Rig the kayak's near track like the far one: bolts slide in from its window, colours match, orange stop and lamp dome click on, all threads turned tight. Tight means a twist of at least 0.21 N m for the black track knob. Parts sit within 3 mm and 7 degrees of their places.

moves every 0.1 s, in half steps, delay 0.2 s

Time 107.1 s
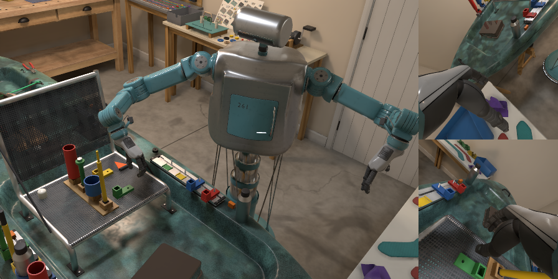C534 R443737541504600499572496431044t515517625i524576626m507576625e436696626 L654703503525595518576469557096t515512623i521394624m504394625e683679565

R444548485
R472546490498500504500
R491532497
hold
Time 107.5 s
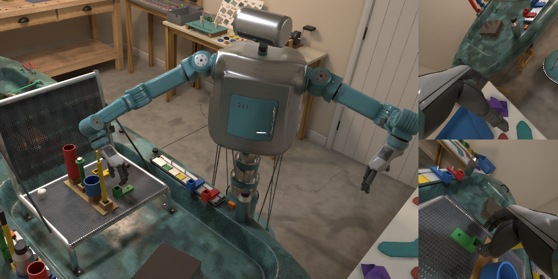C534 R429746538505600497573495432044t515517625i524576626m507576625e439697615 L654703503525595518576469557096t515512623i521394624m504394625e683680565

R498504501500500500500
hold
hold
hold
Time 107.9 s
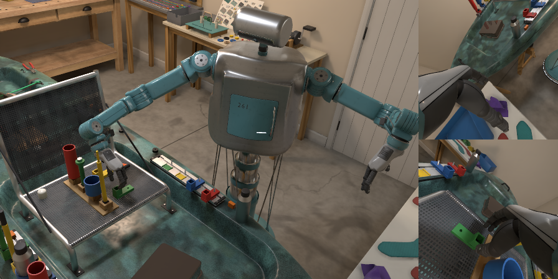C534 R428749537504600496573495432044t515517625i524576626m507576625e440699614 L654703503525595518576469557096t515512623i521394624m504394625e683679565

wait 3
R501510497
R501522497
R502528496
R502530499
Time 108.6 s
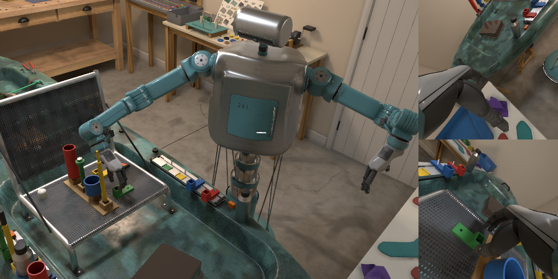C534 R428751537504600496573495432044t515517625i524576626m507576625e441699613 L654703503525595518576469557096t515512623i521394624m504394625e683680565

R502526499
R502522499
R502512499
hold
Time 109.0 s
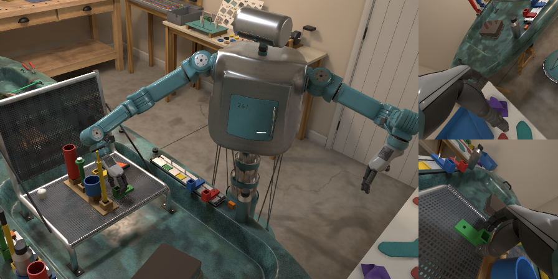C534 R428757537504600497573495432044t515517625i524576626m507576625e443701612 L654703503525595518576469557096t515512623i521394624m504394625e683680565

hold
Rt500504500i500496500m500497500
Rt500507500i500494500m500495500
Ri500494500m500495500
Rt500505500i500493500m500495500
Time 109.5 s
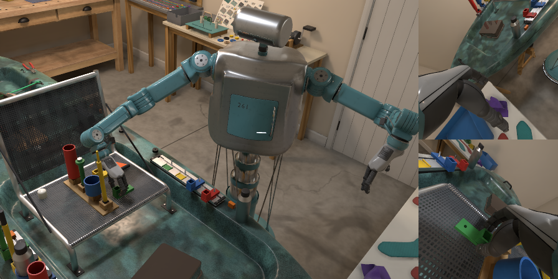C534 R428758537504600496573495432040t515519625i524574626m507574625e443701612 L654703503525595518576469557096t515512623i521394624m504394625e683680565

Rt500505500i500493500m500495500
Rt500505500i500493500m500495500
Rt500505500i500493500m500495500
Rt500500499i500499500m500495500
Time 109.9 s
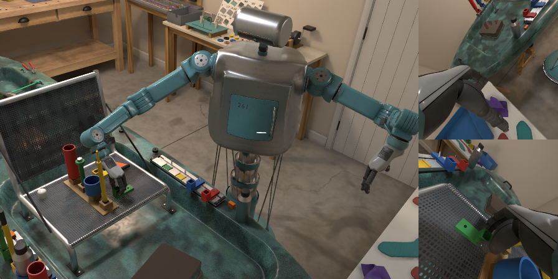C534 R428757537504600496573495432025t515526625i524565626m507567625e443701612 L654703503525595518576469557096t515512623i521394624m504394625e683680565

Rt500503499i500496499m500499500
Rt501510498i499494498m500498499
Rt501516497i499492498m499496498
Rt502518495i499491497m499494497
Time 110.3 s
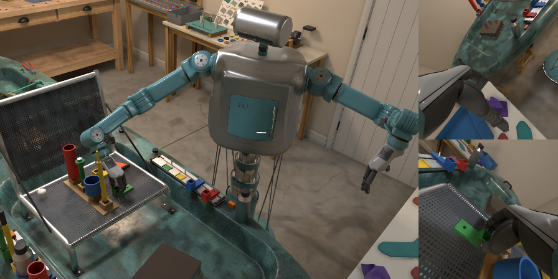C534 R428757537504600496573495432024t515525625i524563626m507565626e443701612 L654703503525595518576469557096t515512623i521394624m504394625e683680565

R500498500
R498486501i498490497
R498472501t502516496
R498466501
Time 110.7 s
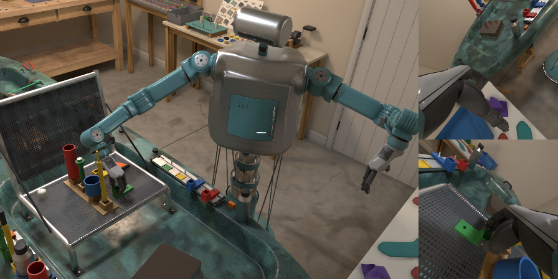C534 R428756537504600497573495432022t515527624i524563626m506565625e442701612 L654703503525595518576469557096t515512623i521394624m504394625e683680565

R500466500
R500478500
hold
hold
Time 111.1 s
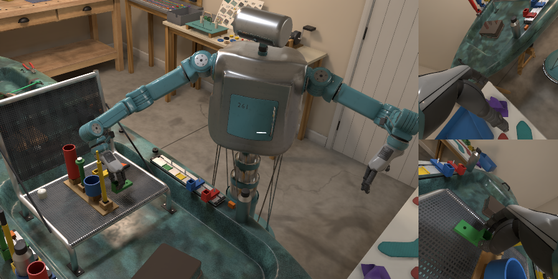C534 R428750537504600496573495432022t515527624i524563626m506565625e441699613 L654703503525595518576469557096t515512623i521394624m504394625e683680565

R500500500
R500490500e503494501 L500490500e497494499
R500474500e509484499 L501474502e494482499
R501458502e512474497 L501458502e493472497
R499448503e511468495 L501450502e491466494
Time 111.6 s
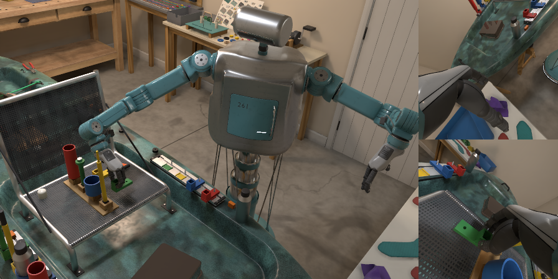C534 R428748537504600496573495432022t515527624i524563626m506565625e441699613 L654701503525595518576470557096t515512623i521394624m504394625e683679565

R500454500e511468495 L500454500e492466496
R499462498e509468496 L499462498e494468499
R500468500e509468496 L500468500e496470501
R500466500e509466496 L500466500e496468501
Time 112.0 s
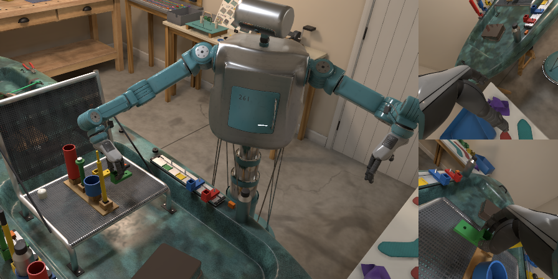C534 R428737537504600496573495432022t515527624i524563626m506565625e444691612 L654690503524595518576470557096t515512623i521394624m504394625e681670564

R500464500e509466496 L500464500e496468501
R500466500e510468493 L500466500e494470499
R500470500e512468492 L500472500e496472501
R500480500e512472492 L499480498e497476502
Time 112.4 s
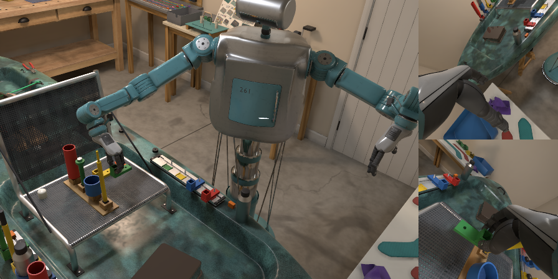C534 R428731537504600496573495432022t515527624i524563626m506565625e445685611 L654683503525595518576470557096t515512623i521394624m504394625e680665564

R502494499e508486494 L499494498
Re503498498
hold
hold
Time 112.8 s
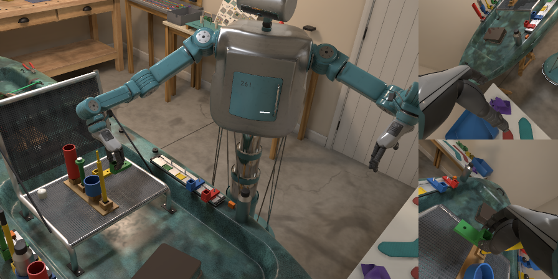C534 R428728537504600496573495432022t515527624i524563626m506565625e447680610 L654680503525595518576469557096t515512623i521394624m504394625e679661564

hold
R507490510501502502500
R517484522
R538490544503502501500
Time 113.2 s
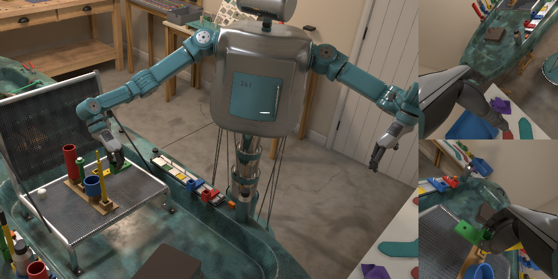C534 R429727538503600497572495431022t515527624i524563626m506565625e447681611 L654680503525595518576469557096t515512623i521394624m504394625e679661564

R554498565
R565508577502502499500
R570518581502502499500
R572526579503502501500
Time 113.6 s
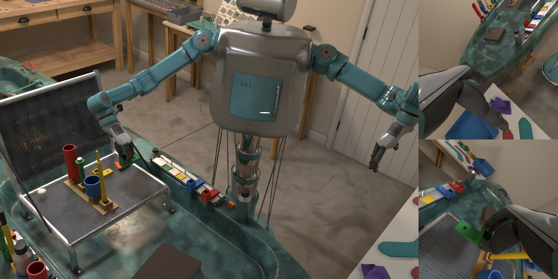C534 R439726550502600498571497430022t515527624i524563626m506565625e445688630 L654680503525595518576470557096t515512623i521394624m504394625e679661564

R569530579
R566540576503502498500e528520587
R563550574503502498500e536522577
R552560561
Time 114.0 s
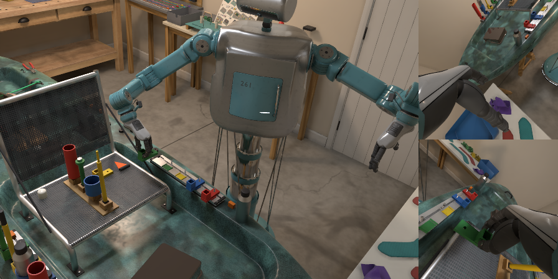C534 R452732565501600499571498429022t515527624i524563626m506565625e447690646 L654680503524595518576470557096t515512623i521394624m504394625e679661564

R542566547503502501500
R524558527
R511544512502500499500
R503524505
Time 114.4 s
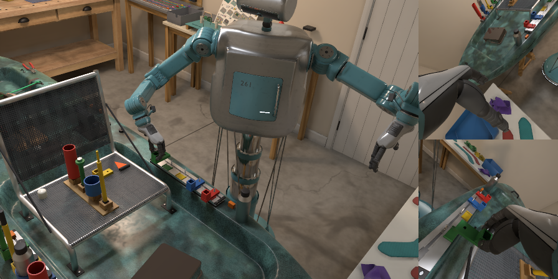C534 R463745577502600501569500428022t515527624i524563626m506565625e455695660 L654680503525595518576470557096t515512623i521394624m504394625e679660564

R500508500
hold
hold
hold
hold
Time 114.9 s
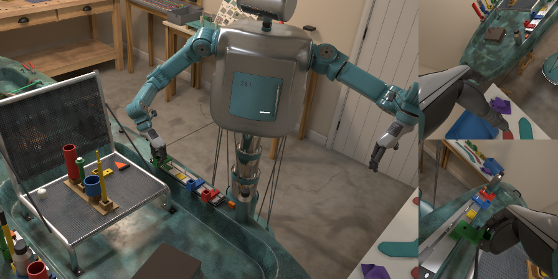C534 R463749578502600501569499428022t515527624i524563626m506565625e457697661 L654680503525595518576469557096t515512623i521394624m504394625e679660564

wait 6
R512500511
R524502520
R525504522
R520504518
R510506510
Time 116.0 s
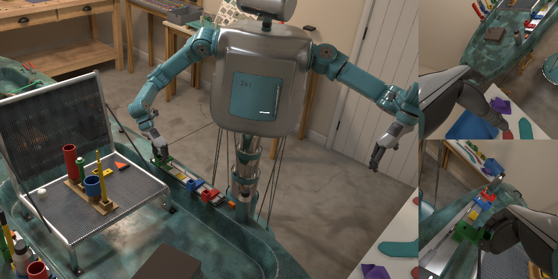C534 R466750581502600501569500428022t515527624i524563626m506565625e458696665 L654680503525595518576469557096t515512623i521394624m504394625e679660564

R503508505
R501510502
R501510502
R500510500
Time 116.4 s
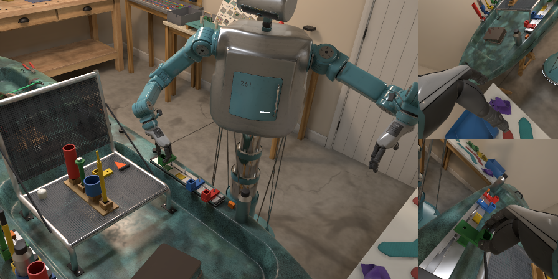C534 R468751582502600501569499428022t515527624i524563626m506565625e459697667 L654680503525595518576469557096t515512623i521394624m504394625e679660564

R500510500
hold
hold
hold
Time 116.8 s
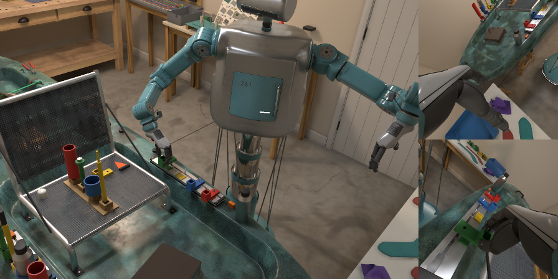C534 R468753583502600502569500428022t515527624i524563626m506565625e460697666 L654680503525595518576469557096t515512623i521394624m504394625e679660564

R502508499
R502518499
R500520500
R500518500
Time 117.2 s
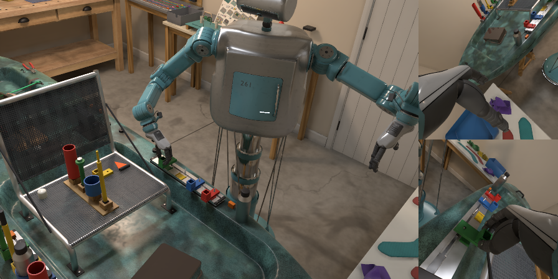C534 R468755583502600502569499428022t515527624i524563626m506565625e461698666 L654680503525595518576469557096t515512623i521394624m504394625e679660564

R500518500
R500516500
R500508500
hold
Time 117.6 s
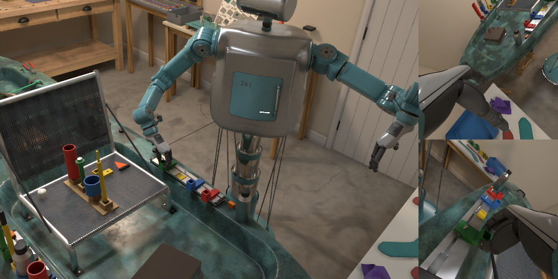C534 R468759583502600501569499428022t515527624i524563626m506565625e462699665 L654680503525595518576469557096t515512623i521394624m504394625e679660564

hold
hold
R500502500
hold
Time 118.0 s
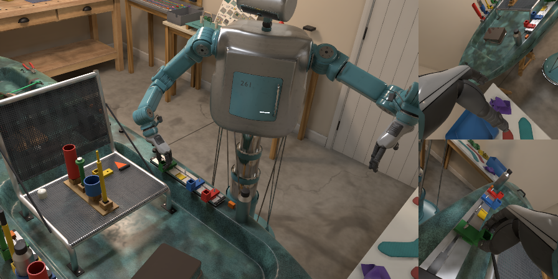C534 R468759583502600501569499428022t515527624i524563626m506565625e462699665 L654680503525595518576469557096t515512623i521394624m504394625e679660564

hold
Rt501508498i499494498m500497499
Rt501500500i500499500m500499500
Rt500499500i500501500m500501500
Rt500499500i500502500m500502500
Rt500499500i500502500m500503500
R500502500t500498500i500503500m500503500
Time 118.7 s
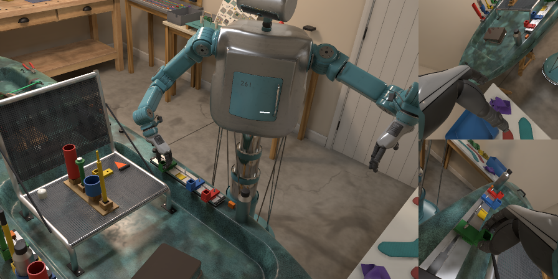C534 R469759582502600501569499428025t515525625i524564626m506565625e462699665 L654680503525595518576469557096t515512623i521394624m504394625e679660564

Rt500493500i500510500m500508500
R500500500t500493500i500511499m500508500
Ri500507499
hold
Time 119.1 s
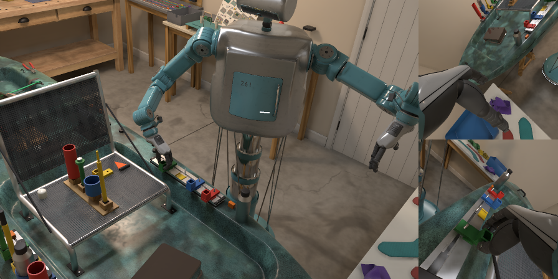C534 R469759583502600502569500428032t515522625i524569626m506570625e462699665 L654680503525595518576469557096t515512623i521394624m504394625e679660564

Rt501499500m500501500
hold
R500490500
R500474500
R497460499500504500500
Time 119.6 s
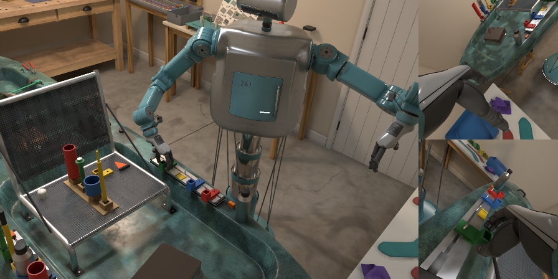C534 R469759583502600501569499428044t515517625i524576625m506576625e462699665 L654680503525595518576469557096t515512623i521394624m504394625e679660564

R496452498500510500500
R489448498500520500500e500494514
R478450496500528500500
R464454490502534499500
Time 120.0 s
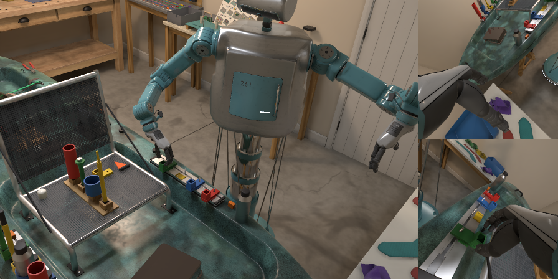C534 R468752582502600501567499426044t515517625i524576625m506576625e460697667 L654680503525595518576469557096t515512623i521394624m504394625e679660564

R452462487502538499500
R443468484500538500500
R437474483500538500500
R432480481500538500500
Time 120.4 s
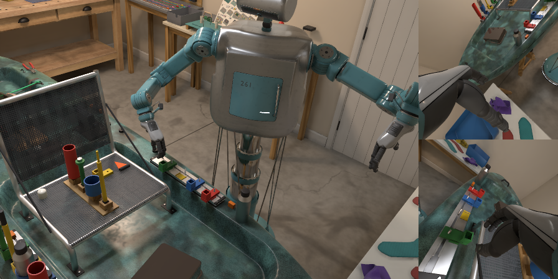C534 R461742581503600501547500412044t515517625i524576625m506576625e460696669 L654680503525595518576469557096t515512623i521394624m504394625e679661564

R428486479500538500500
R425490479500538500500
R422494478500538500500
R422496478498538501500
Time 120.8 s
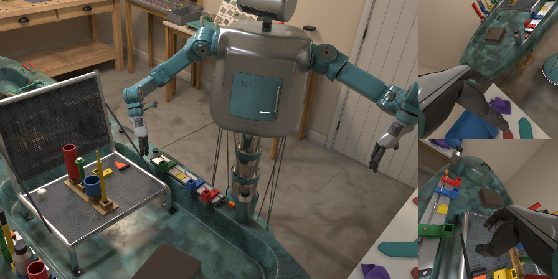C534 R446737577504600501520500402044t515517625i524576625m506576625e459696667 L654680503525595518576470557096t515512623i521394624m504394625e679661564

R420500479498538501500
R423504480500538500500
R425508479501538502500
R428512479501538502500
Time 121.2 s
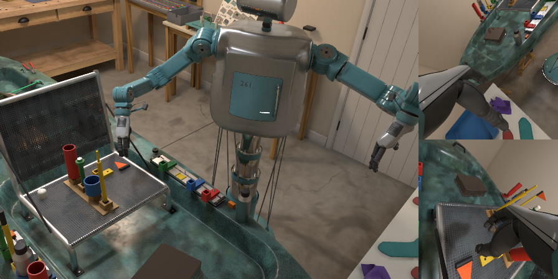C534 R429736572504600499492499400044t515517625i524576625m506576625e457697661 L654680503525595518576469557096t515512623i521394624m504394625e679661564

R430516480500538500500
R437522483498538501500
R445528484498538501500
R454534486500538500500
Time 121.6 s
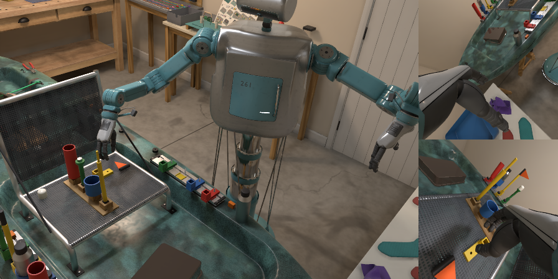C534 R413739568504600499464500407044t515517625i524576625m506576625e455697653 L654680503525595518576469557096t515512623i521394624m504394625e679661564

R465540488500536500500
R480540492501530502500
R492532496499520503500
R498520497498512501500
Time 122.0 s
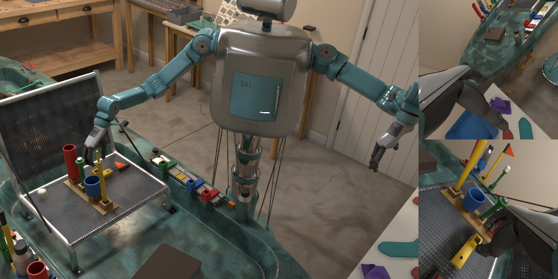C534 R403747564504600497437500422044t515517625i524576625m506576625e457701643 L654680503525595518576469557096t515512623i521394624m504394625e679661564

R500510500
hold
hold
hold
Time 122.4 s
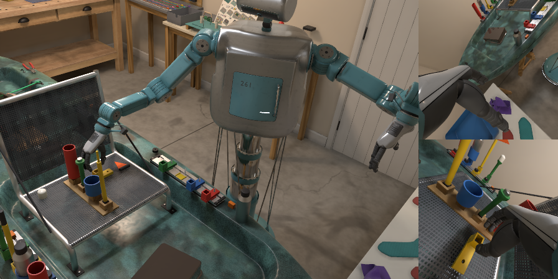C534 R402751564503600496431500427044t515517625i524576625m506576625e459703642 L654680503525595518576469557096t515512623i521394624m504394625e679661564

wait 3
R500512500
R501524497503500501500
R501530497
R502532499
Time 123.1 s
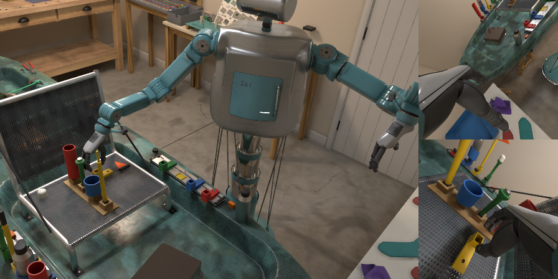C534 R402753564503600497431500427044t515517625i524576625m506576625e459703641 L654680503525595518576469557096t515512623i521394624m504394625e679661564

R502528499
R502522499
R500512500
hold
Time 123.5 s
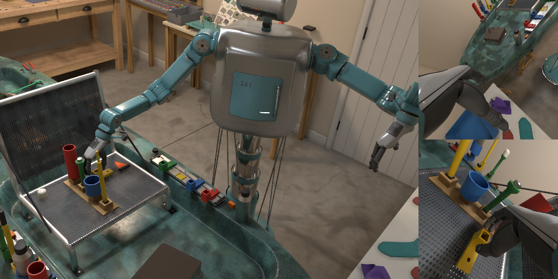C534 R402758564503600498431500427044t515517625i524576625m506576625e460704640 L654680503525595518576469557096t515512623i521394624m504394625e679661564

hold
Rt500504500i500497500m500497500
Rt500506500i500495500m500495500
Rm500495500
Rt500505500i500495500m500495500
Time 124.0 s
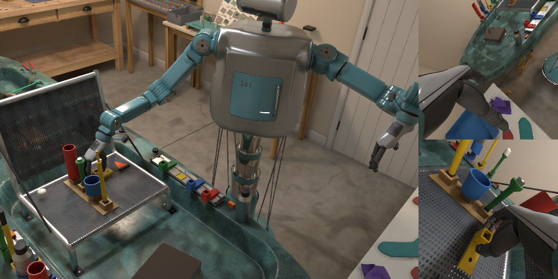C534 R402760564503600497431500427043t515518625i524576625m506576625e460704640 L654680503525595518576469557096t515512623i521394624m504394625e679661564

Rt500505500i500495500m500495500
Rt500505500i500495500m500495500
Rt500505500i500495500m500495500
Rt500502500i500495500m500495500
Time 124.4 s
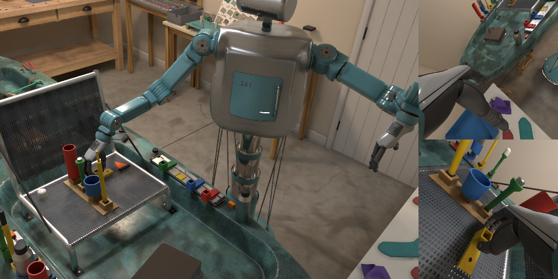C534 R402760564503600498431500427027t516525625i524568625m506568625e460704640 L654680503525595518576469557096t515512623i521394624m504394625e679661564

Rt500503499i500499500m500499499
Rt500510497i499498499m500497498
Rt501516496i499496499m500495498
Rt501515496i499494498m500494498
